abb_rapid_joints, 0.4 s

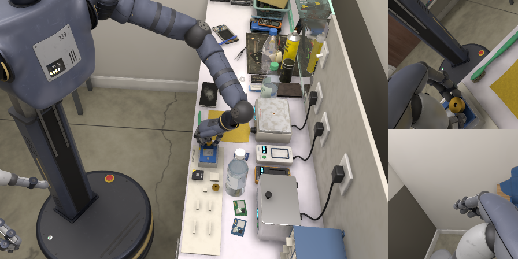R joints 59 105 -44 144 46 -63 140, 460 -372 499, 76 36 -54, 45 -89 3, 96, tips 15 -12 123, 21 106 124, 4 106 125, -13 107 122, -28 104 102. L joints 55 40 -79 69 95 -96 -136, 443 273 57, 0 0 -100, 95 30 0, 24, tips 15 -27 124, 23 -66 125, 6 -67 125, -10 -43 56, -22 -42 51. Torso joints 778. Base. Camera 896 -499 1097, -38 56 -74, 83 56 1
T_ROB_R: MoveAbsJ [59.0,104.9,-44.3,143.8,46.4,-62.6,140.2], vmax, fine, tool0;
T_ROB_R: g_MoveTo 96.0;
T_ROB_R: Set_thumb [14.9,-12.0,123.1];
T_ROB_R: Set_index [21.1,105.6,124.2];
T_ROB_R: Set_middle [3.9,106.3,125.3];
T_ROB_R: Set_ring [-12.5,106.7,121.6];
T_ROB_R: Set_little [-28.1,104.4,102.2];
T_ROB_L: MoveAbsJ [54.6,39.5,-78.7,68.9,95.1,-95.8,-135.7], vmax, fine, tool0;
T_ROB_L: g_MoveTo 24.2;
T_ROB_L: Set_thumb [14.7,-27.0,124.0];
T_ROB_L: Set_index [23.1,-65.8,125.3];
T_ROB_L: Set_middle [6.0,-66.7,125.1];
T_ROB_L: Set_ring [-10.1,-43.5,55.7];
T_ROB_L: Set_little [-21.9,-42.0,51.1];
Set_torso [777.7];
Set_base [0.0,0.0,0.0];

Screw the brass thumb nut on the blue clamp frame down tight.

T_ROB_R: MoveAbsJ [59.0,105.0,-44.3,143.7,46.3,-62.5,140.2], vmax, fine, tool0;
T_ROB_L: MoveAbsJ [44.1,53.0,-68.7,79.7,106.2,-69.0,-97.3], vmax, fine, tool0;
T_ROB_L: g_MoveTo 26.6;
T_ROB_L: Set_thumb [14.8,-26.7,124.0];
T_ROB_L: Set_index [23.1,-67.8,125.3];
T_ROB_L: Set_middle [6.0,-67.8,125.1];
T_ROB_L: Set_ring [-10.1,-42.1,60.2];
T_ROB_L: Set_little [-22.0,-40.8,54.3];
Set_base [0.0,0.1,0.0];
